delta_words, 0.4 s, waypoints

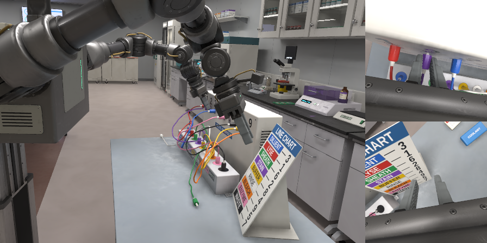R 180 224 723, 46 88 -13, -26 0 -96, 32. L 136 296 1432, 47 88 12, 25 0 -97, 15. Base. Camera 519, 1 25 97, 100 -5 0

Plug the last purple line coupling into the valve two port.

R right 6 down 3 away 1 tipaway 0 L right 20 up 1 away 5 tipaway 1 ccw 1 tipright 3 close 15 B500500500
